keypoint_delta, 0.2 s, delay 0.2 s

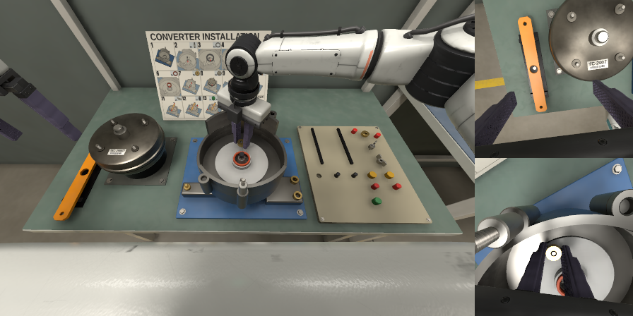R 14 436 342, 0 100 0, 80 0 -59, 25. L -436 302 259, 0 100 0, 100 0 -1, 128. Base. Head 0 57. Camera 515, 0 84 54, 100 0 0

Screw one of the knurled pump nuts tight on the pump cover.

R499500498521500489478500513 L500500500 B500500500 E501500
